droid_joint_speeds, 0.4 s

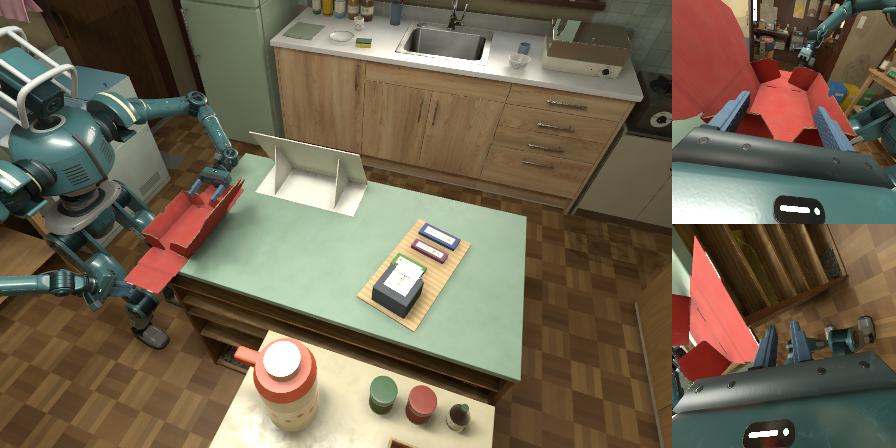R joints 86 83 -123 126 -96 24 -125, 348 -239 831, 31 55 -78, -24 -75 -62, 19. L joints 54 65 -79 100 -14 53 -111, 411 145 949, 0 -99 -13, -100 1 -6, 89. Torso joints 386. Base. Camera 1269 -648 1945, -25 62 -74, 93 37 -1

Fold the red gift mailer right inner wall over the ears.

[0.02, 0.02, 0.02, 0.02, 0.01, 0.04, 0.01, 0.82, 0.00, 0.00, 0.00, 0.00, 0.00, 0.00, 0.00, 0.18, 0.000, 0.000, 0.000, 0.000]
